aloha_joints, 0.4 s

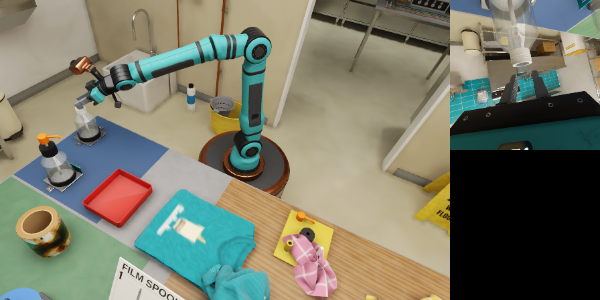R joints 56 2 103 -30 18 35, 477 -679 194, 34 -79 -51, 92 40 0, 30. Base. Camera 1221 95 917, -69 -13 -71, -28 96 9
[0.977, 0.032, 1.806, -0.525, 0.319, 0.605, 0.27, 0.000, 0.000, 0.000]

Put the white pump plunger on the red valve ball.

[0.963, -0.011, 1.816, -0.511, 0.354, 0.593, 0.27, 0.000, 0.000, 0.000]
